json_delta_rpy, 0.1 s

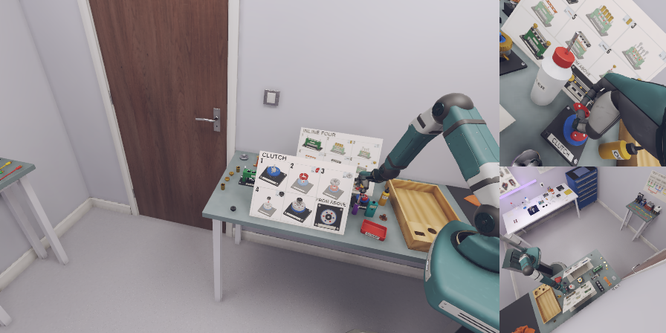R 458 -406 73, 10 2 -99, 58 -81 4, 4, tips 17 32 107, 18 56 109, 7 45 62. Base. Camera 280 761 859, 49 -67 -55, -78 -62 6

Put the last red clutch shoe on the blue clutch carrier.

{"arm": {"position": {"x": 0.1, "y": 0.0, "z": -6.9}, "grip": 0.00}}
